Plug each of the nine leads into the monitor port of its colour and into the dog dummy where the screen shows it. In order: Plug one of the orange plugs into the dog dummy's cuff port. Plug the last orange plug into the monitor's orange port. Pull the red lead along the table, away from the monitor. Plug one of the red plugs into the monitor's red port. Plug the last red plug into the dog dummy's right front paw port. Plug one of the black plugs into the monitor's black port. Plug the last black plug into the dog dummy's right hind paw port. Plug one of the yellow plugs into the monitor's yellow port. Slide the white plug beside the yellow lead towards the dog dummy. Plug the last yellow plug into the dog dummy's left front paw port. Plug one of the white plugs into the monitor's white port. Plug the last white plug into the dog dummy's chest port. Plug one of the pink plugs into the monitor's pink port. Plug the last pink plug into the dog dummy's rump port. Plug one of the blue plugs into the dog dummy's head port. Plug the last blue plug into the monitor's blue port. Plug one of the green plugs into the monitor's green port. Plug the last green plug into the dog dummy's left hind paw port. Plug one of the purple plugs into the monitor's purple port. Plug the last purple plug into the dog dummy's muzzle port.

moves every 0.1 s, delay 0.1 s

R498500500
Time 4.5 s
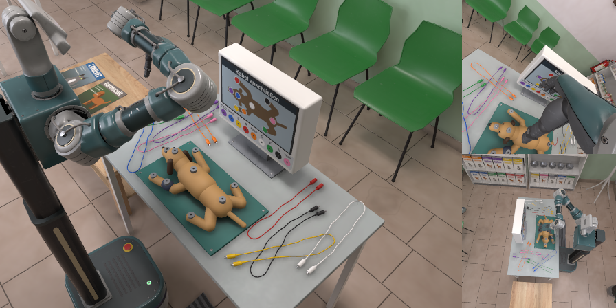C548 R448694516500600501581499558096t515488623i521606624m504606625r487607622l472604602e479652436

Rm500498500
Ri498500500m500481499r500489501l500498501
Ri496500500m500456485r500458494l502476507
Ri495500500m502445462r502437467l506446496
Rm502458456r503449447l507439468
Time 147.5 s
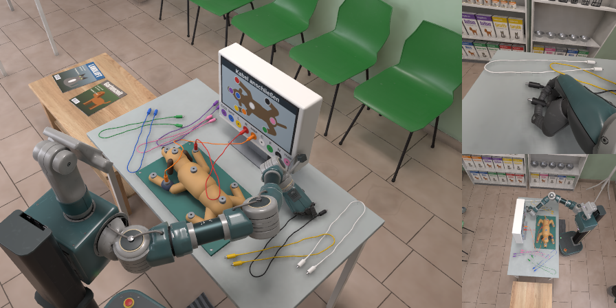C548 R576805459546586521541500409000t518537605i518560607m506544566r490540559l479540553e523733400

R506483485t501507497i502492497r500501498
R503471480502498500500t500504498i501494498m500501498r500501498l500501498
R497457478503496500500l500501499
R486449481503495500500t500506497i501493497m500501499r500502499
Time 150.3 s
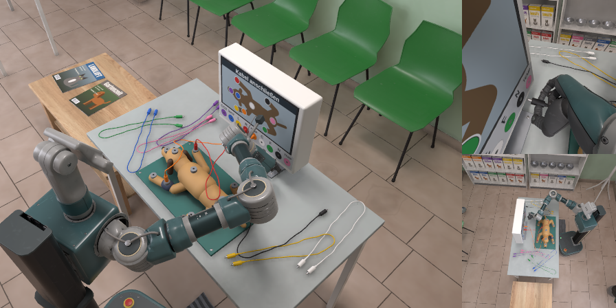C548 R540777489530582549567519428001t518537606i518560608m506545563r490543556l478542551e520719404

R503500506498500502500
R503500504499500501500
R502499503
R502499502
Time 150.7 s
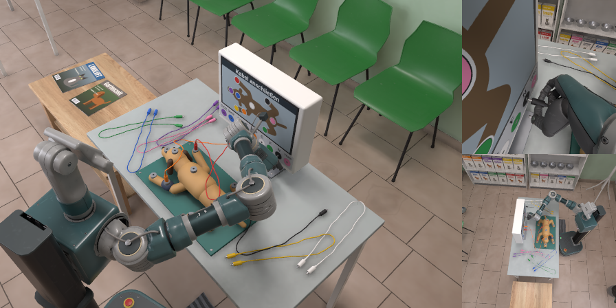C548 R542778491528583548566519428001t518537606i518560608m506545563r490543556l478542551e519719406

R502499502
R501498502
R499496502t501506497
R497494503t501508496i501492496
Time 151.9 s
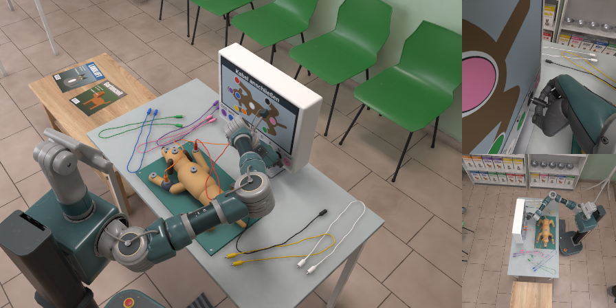C548 R542776492528583547566519427000t517538605i518561607m506545563r490543556l478542551e519719408

Rt503517489i504482489
R500497503t504523484i504477484
R501497504i504476483
R502497505
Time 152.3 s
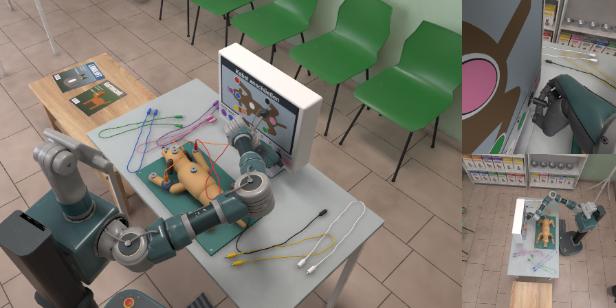C548 R542776493528583547566519427000t517539604i518561607m506545563r490543556l478542551e519719408

R504497505
R505496506t505522485
R505496507
hold
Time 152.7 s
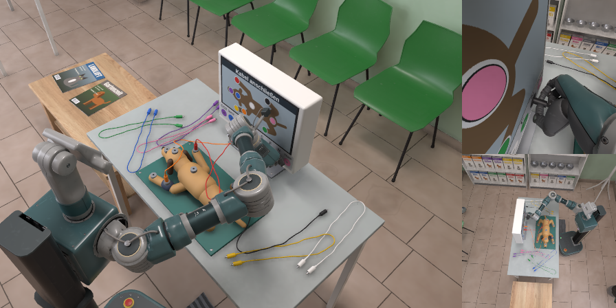C548 R544776494528583547566519427000t517539604i518561607m506545563r490543556l478542551e518719409

hold
R502497504
R500499501t504520487i505478486
R499500498t504518489i505480488
R499500498t503512493i503485492m500500503r500499502l500499501
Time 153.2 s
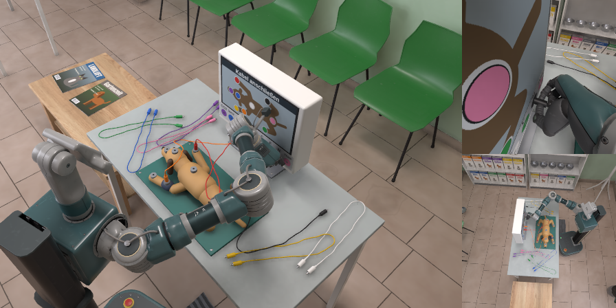C548 R544776494528583548566519427000t517539604i518561607m506545563r490543556l478542551e518719409

R500500499t501501499i501495497m500499506r500499503l501499503
R500500500t500492503i500502500m500499510r500498508l501498507
Rt500491504i499504501m500499508r500499505l500498505
Rt500492503m500500507l500499502
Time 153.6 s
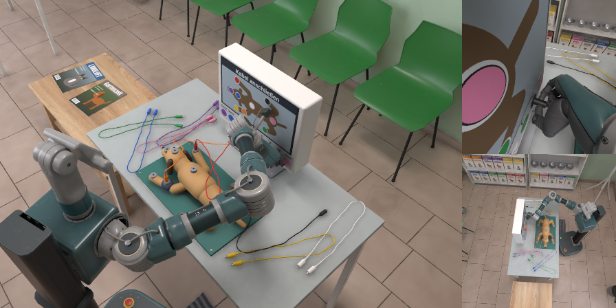C548 R544776493528583548566519428003t517534606i518562607m506543569r490541561l479540556e519719408

Rt500496500m500500504r500500502l500500502
R498499499t500500499m500501504
R495490493m499501504
R491479486i500499500m499501504r500500502l500500501
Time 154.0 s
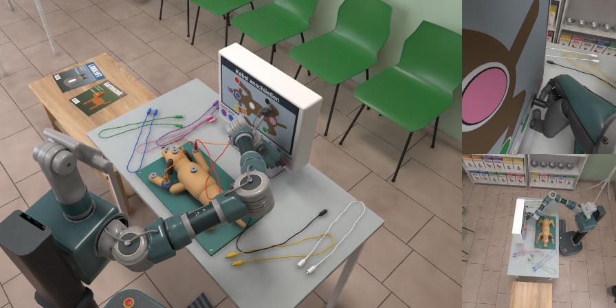C548 R543775493528583548567519428010t517529607i517565608m507543574r490541564l478540558e519718407

R486466478499501499500m500500501
R483459471498501499500t500498500i500502500m500500499l501500501e501478479
R485459466497502499500e502480475
R492463462497502499500
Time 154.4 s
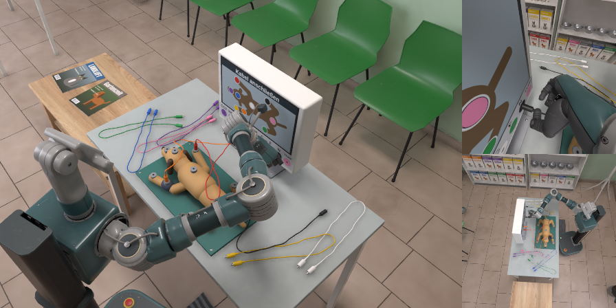C548 R538762483529584546566517427011t517529607i518565608m506544575r490541566l479539559e520711398

R506472459497502499500
R519482456496502499500
R529491456496502499500
R534497459497501499500
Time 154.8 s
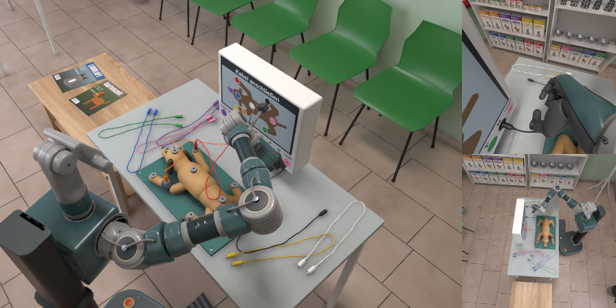C548 R543752466532585541564513424012t517528607i517567608m506544575r490541566l479540559e523710383

R536506463497501499500
R537514467497502499500
R536525473497502499500
R534534480497502498500e502513487
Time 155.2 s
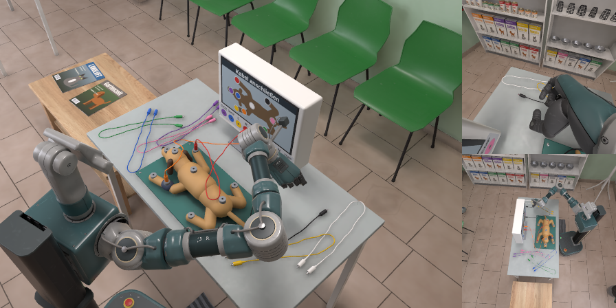C548 R557754452533586538563510423012t517528607i517567608m506544575r490541566l479540559e524715372

R530541488497502498500
R526544495497502498500
R523548498497501499500
R521548500497501499500
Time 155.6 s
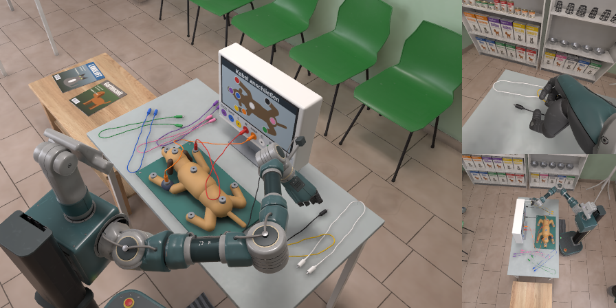C548 R570771447536587533561505421012t517528607i517567608m506544575r490541566l479540559e525720370

R518544500497501499500
R515538501498501499500
R510530501499501499500
R505522500499501499500
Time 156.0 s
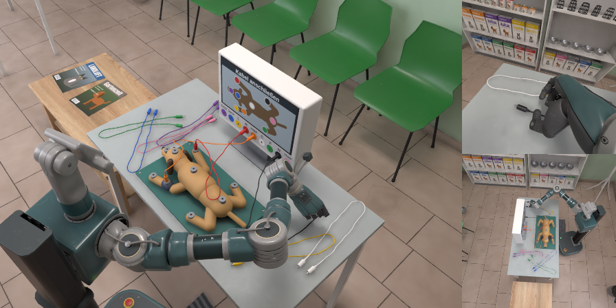C548 R580791447537588529560501420012t517528607i517567608m506544575r490541566l479540559e526727377

R501511499
R499503499
hold
R499499500
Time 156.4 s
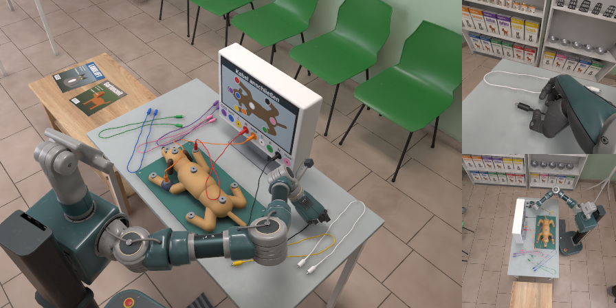C548 R581796447538588528559500420012t517528607i517567608m506544575r490541566l479540559e526728378

R500500501
R504503504
R509506508e499500514
R513511510
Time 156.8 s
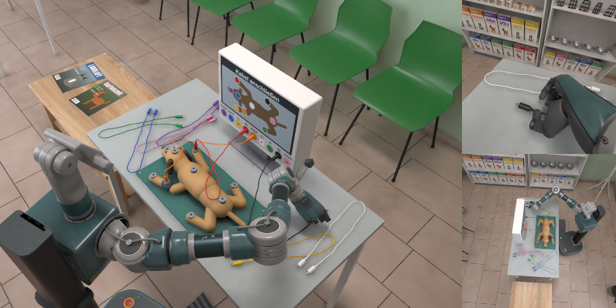C548 R582797448538588528559500420012t517528607i517567608m506544575r490541566l479540559e526728381

R512514510
R507516506
R502514502
R499511499
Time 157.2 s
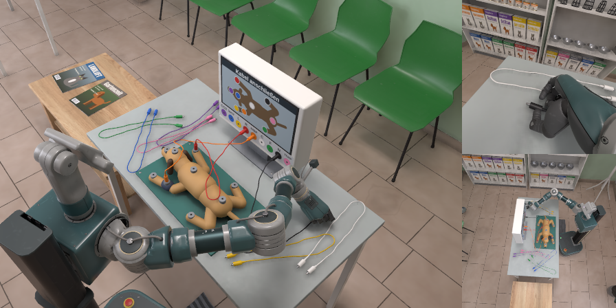C548 R587802452537589528559500420012t517528607i517567608m506544575r490541566l479540559e526730387

R499508498
hold
R499504499t499499500
Rt499505500i500495500
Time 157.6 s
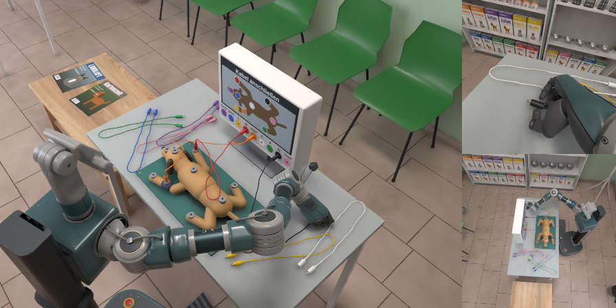C548 R587805451538588528559500420012t518528606i518566608m506544575r490541566l479540559e526731387

hold
hold
Ri500495500
hold
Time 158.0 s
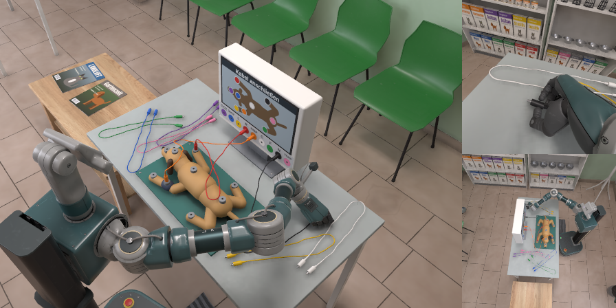C548 R587805451538588528559500420006t518532606i518562607m506543574r490541566l479540559e526732387

Rt499501501i500496501
Rt499500501i500500501
Rt500503498i501496498m500500499r500500499l500500499
Rt500509496i502491495m500500497r500500497l500500497
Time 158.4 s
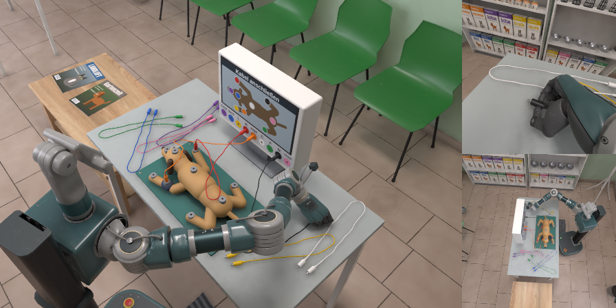C548 R587805451538588528559500420004t518533606i518559608m506543574r490541566l479540559e526732387

Rt500513494i502487493
Ri502489494m500500497r500500497
Rt501513494i503488494m500500497r499500497l500500498
Rm500500497l501500498
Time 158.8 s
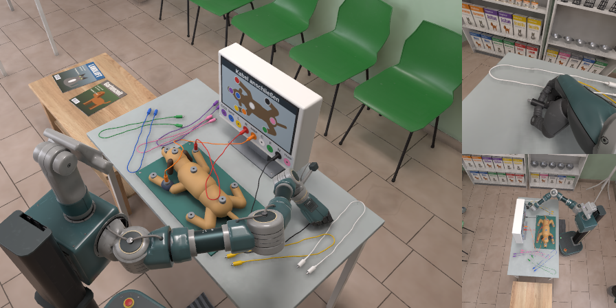C548 R587805452538588528559500420001t518535605i519558606m506544571r491541562l479540556e526732388

Rm500500497r500500497l501501498
Rm500500497r500501497l500501498
R498500499
R498495499m500500497r500501497l500500498
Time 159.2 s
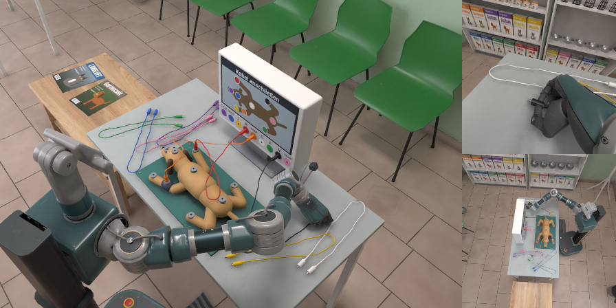C548 R587805452538588528559500420001t518535605i519558606m506544567r490541559l479541553e526732388

R496489498
R493482496500501500500t501511495i502489494m500500497r500501498l500501498
R487477492498504502500t500506497i501493497m500501498
R481473489496510506500t500504498i501495498
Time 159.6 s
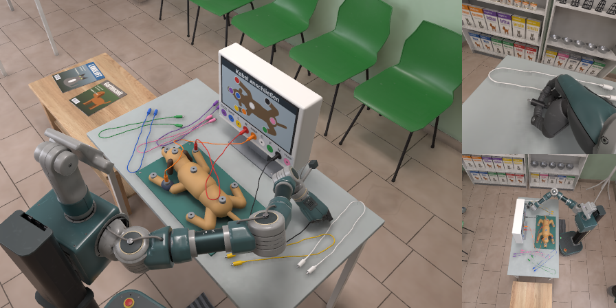C548 R585801450538589527558500419001t518535605i518558607m506544564r490542557l478541552e526730385

R476472487494514510500t500505498i501494498m500501499r499501499
R474472486494515511500t501507497i502492496
R473474484494515511500t501509496i502490495
R472476483495515512500t501510495i502489494
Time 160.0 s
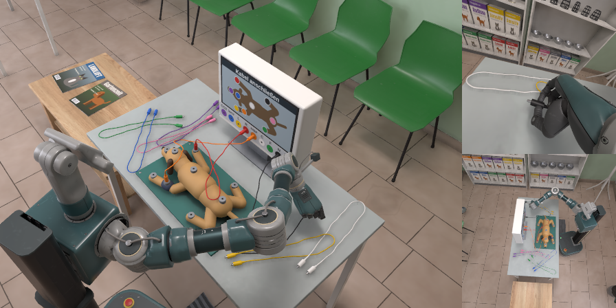C548 R574789443528595512540500408002t518535606i519558608m506545562r489543556l478542551e526724384

R471477482496516512500t502512494i502488493
R471478483496516512500t502513493i502487492
R469479484497515513500e499492498
R468480486497515513500e497484499
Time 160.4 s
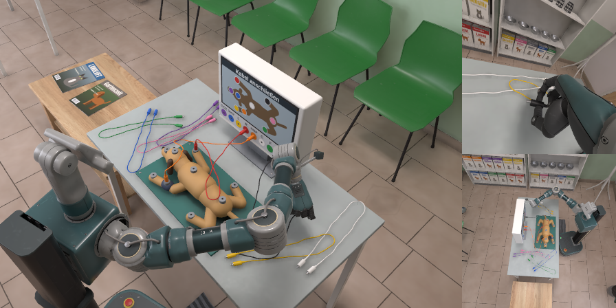C548 R564781437515599503522500403002t518535606i522557608m506545562r489543556l478542551e525722383

R466481489498516513500e495476503
R465482493499516513500e492470503
R464484497500516513500e492473505
R463486501500515513500e493479507
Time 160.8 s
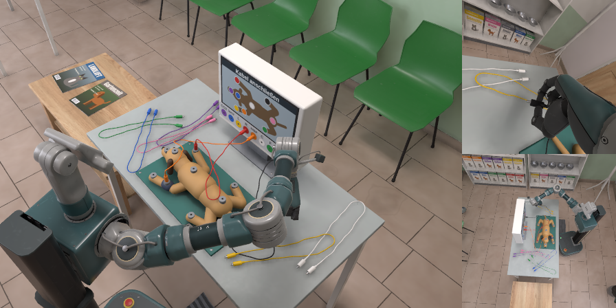C548 R550774433497600501501501400002t517535606i521557607m506545562r489543556l478542551e523713383

R462489506501515513500e494485506
R463491509502516513500e496491504
R463493512502516513500e499498504
R464495515503516512500e501503504
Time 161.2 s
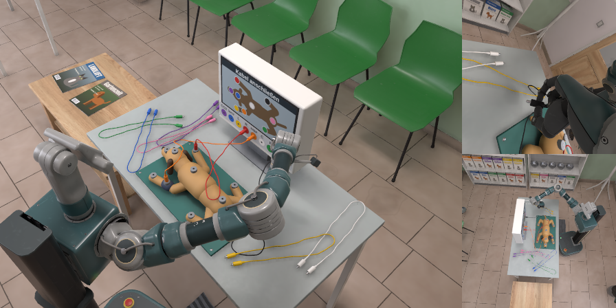C548 R532769436478597506477500403002t517535606i521557607m506545562r489543556l478542551e521706384

R465497518504515512500t504513493e501504503
R466498520505515512500e503508503
R466500522505515512500e505514499
R467501522506516512500e506516497
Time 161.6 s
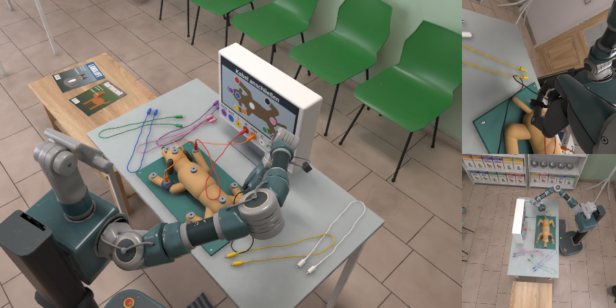C548 R518768445464592517457500410002t519534606i521557608m506545562r489543556l478542551e522709385

R469502523507516511500
R469502524508516511500
R469503526508516510500e505517495
R471503527508515510500
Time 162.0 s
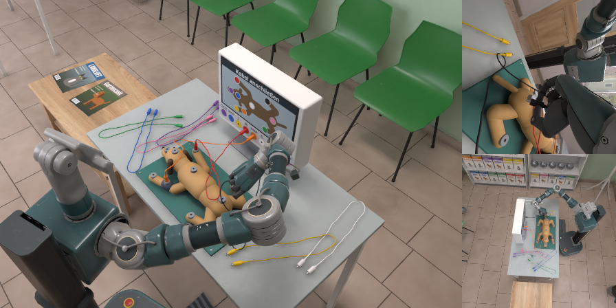C548 R507769454457584532440500420002t519534606i521557608m506545562r489543556l478542551e523712384

R476505529509515510500
R482508532510516509500
R493511532510516508500
R507515529511516508500
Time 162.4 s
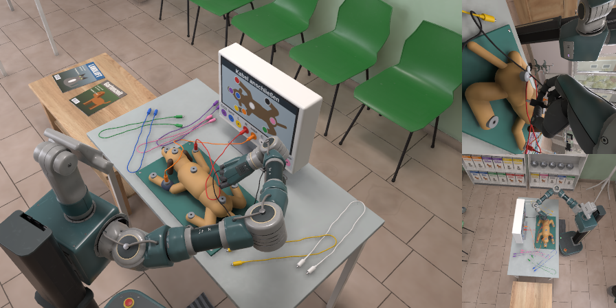C548 R498772468456572554423500436002t519534606i521557608m506545562r489543556l478542551e525719383

R516519524511515507500
R516522518510513506500
R510521512508511504500t503512494i499489493
R505520506505508503500t503507497i499493496
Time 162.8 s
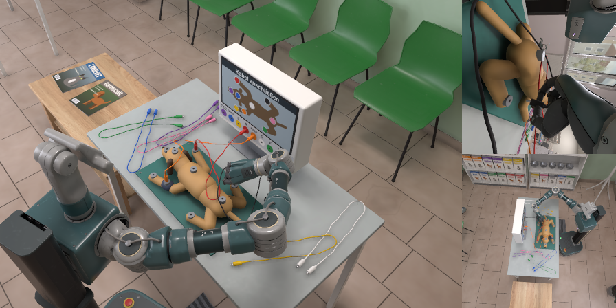C548 R504779477461560570413500451002t519534606i520557607m506545562r489543556l478542551e526727382

R501514502503505501500t499507497i500493497
R500507501502502500500
hold
hold
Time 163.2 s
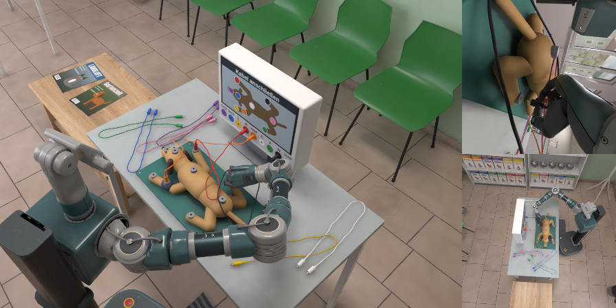C548 R505783478464557573411501455002t517534606i519557608m506545562r489543556l478542551e526729381

hold
hold
hold
R498499500
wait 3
R499502498505500506500
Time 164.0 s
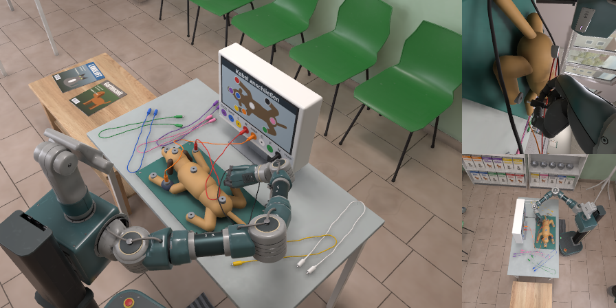C548 R505783478464557573411501455002t517534606i519557608m506545562r489543556l478542551e526729381

R500504497509500511500
R501507496509500510500t501508497i501492496
R500505498507500507500t501507497
R499505499i501493496e500505503
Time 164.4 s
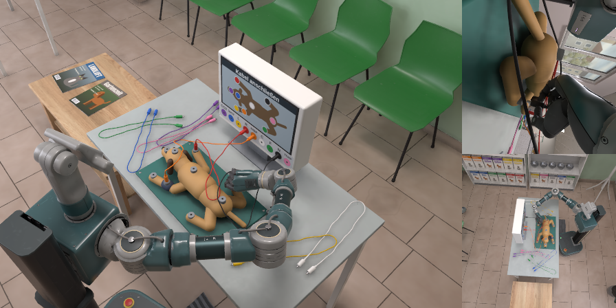C548 R505785478457545579411495455002t517534606i519557608m506545562r489543556l478542551e527734380

R498505500e500502505
R498505500e500502504
R500506499e500504502
Rt501508496i501492496e499501502
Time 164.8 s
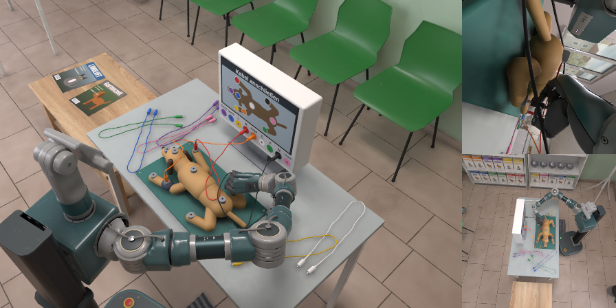C548 R505787478456542579411494455002t517534606i519557608m506545562r489543556l478542551e527735381

R499503499t502509496i502491496
Rt502511495i502489495
Rt502512494i502488493
Rt503515492i502485491
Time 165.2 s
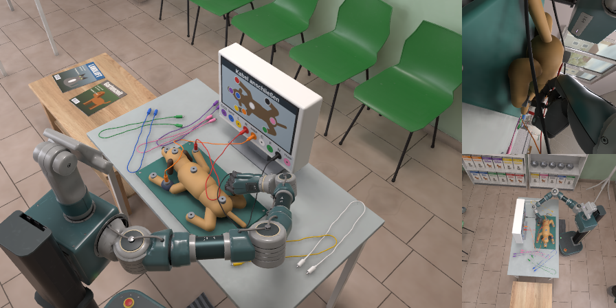C548 R505787477456542579411494455002t516535606i519557608m506545562r489543556l478542551e527735381

R500503500t504523486i504479485m500500501r500500501
Rt505526482i506476481
R500506499
R500508499r500501499
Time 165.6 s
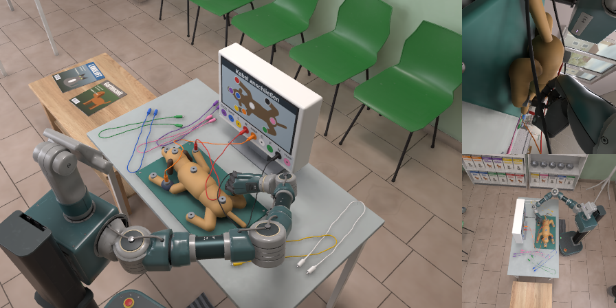C548 R506787477456542580411494455001t516536606i518557608m506545563r490543557l478542551e527736381

R500510499i506475481m500500499
R500511499
R500511499
hold
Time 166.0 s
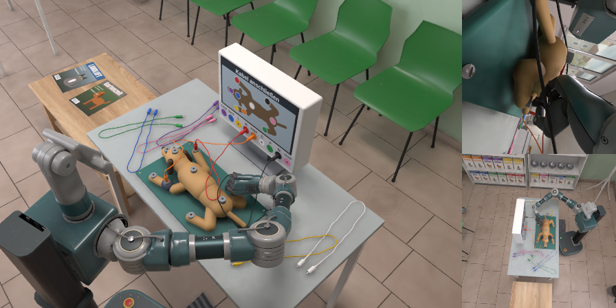C548 R506789477456542579411494454000t515536605i518558608m506545562r490543556l478542551e527736382

hold
R500504500t507523484i506476482
R499501500t506520487i505478485
R499499500t505519489i504480487
R499499500t504514492i503485491
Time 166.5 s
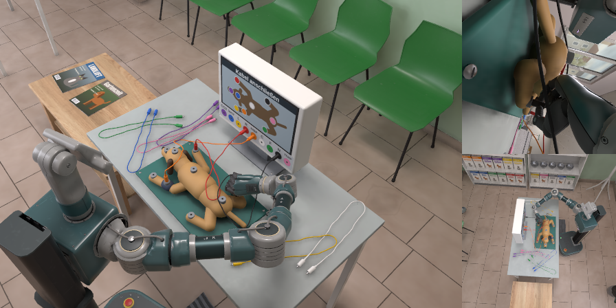C548 R506789477456542579411494454000t516536606i519558608m506545562r490543556l478542551e527736381

Rt501505498i501494498
R499501500t499500500i499500500
R499501500t499499500i499501500
Rt500498499i500501499
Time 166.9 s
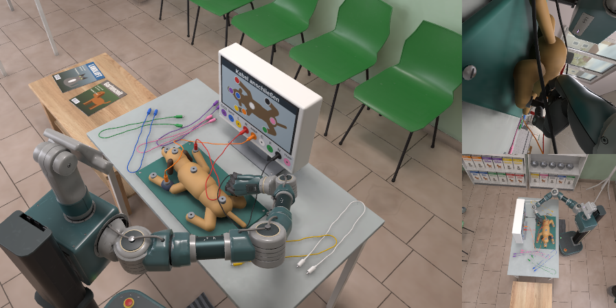C548 R506789477456542579411494455002t516535606i518559608m506545562r490543556l478542551e527736381

Rt500498500i500501499
Rt500495500i499505500m500500502r500499501l500499501
Rt501495501i499505500m500499506r500500503
Rt502498500m500499508r500499505l501498505
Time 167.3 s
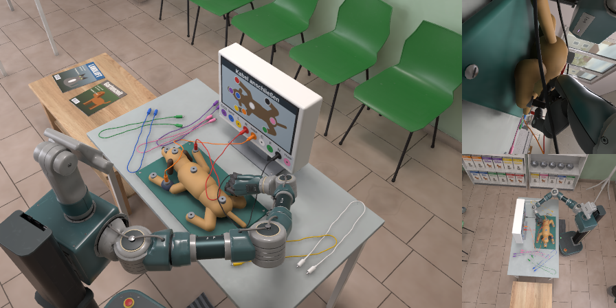C548 R506789478457543579411494455008t515531606i518563608m506545563r490543556l478541551e527736381

Ri500501500m500499507r500497505l501499504
Rm500500506r500498506
Ri500499500r500500503l501499503
Rr500500502
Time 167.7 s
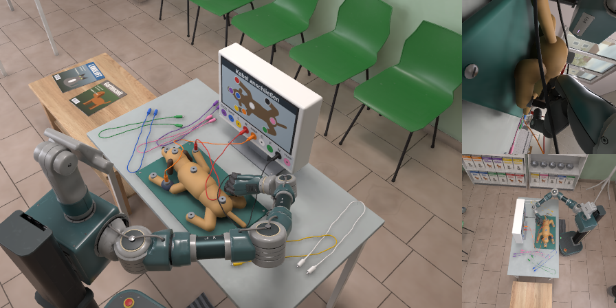C548 R506789478457543579411494455010t517530606i518565608m506543572r490540563l478540556e527736381

Rm500500501r500500502l501499503
R499498499l500500502
R503491492r500500502
R506482483499501500500
R506475480495506498500
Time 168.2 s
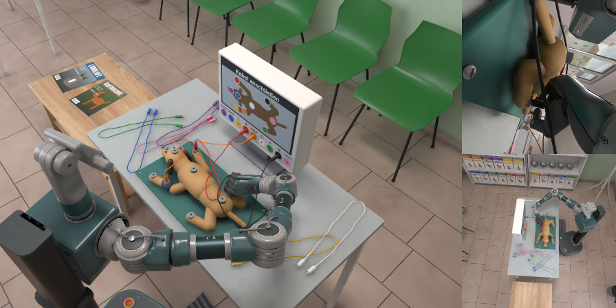C548 R506788477456543579411494455009t517530606i517565608m506543574r490541566l479539559e527736380

R504473483490511495500t500497501i500502500
R501471487487514494500
R499471489486514495500
R498471490486514496500t500499500
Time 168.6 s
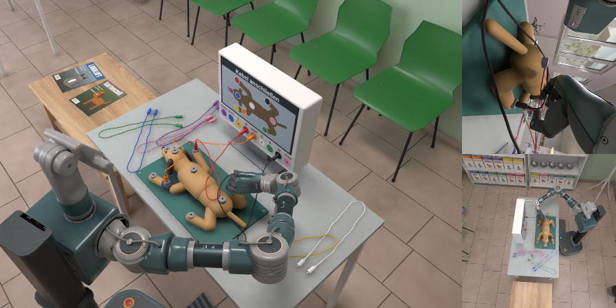C548 R509776469472556578405494470012t517528607i518566608m506543574r490541566l479539559e526729364

R498471490486514496500
R498473487486514497500
R498475483486514498500e494491479
R498480479485515499500
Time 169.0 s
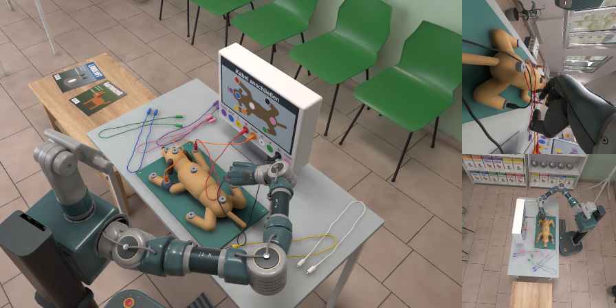C548 R510766464490572569401495491013t517527607i518567608m506543574r490541566l479539559e524725355

R498483476485515500500
R499488474485514501500
R499490474485514501500
R499493474485514502500
